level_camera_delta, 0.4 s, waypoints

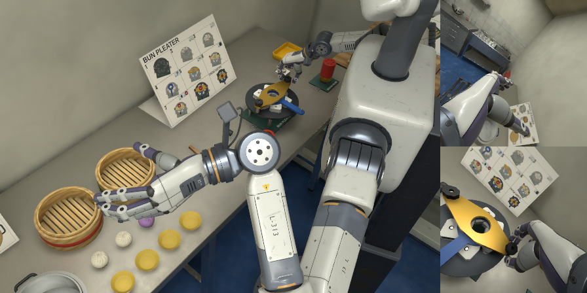R 322 1089 1376, 1 100 0, -86 1 50, 35, tips 15 22 124, 24 71 125, 6 71 126, -10 42 62, -22 40 57. L -136 553 440, -90 22 37, 37 -4 93, 96, tips 15 12 123, 21 -106 124, 4 -106 125, -13 -107 122, -28 -104 102. Base. Camera 1220, 3 74 67, 100 -4 0

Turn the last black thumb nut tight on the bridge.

R499500502500446500499t500500500i500501500m500500500r500499502l500500502 L500500500500500500500 B500500500
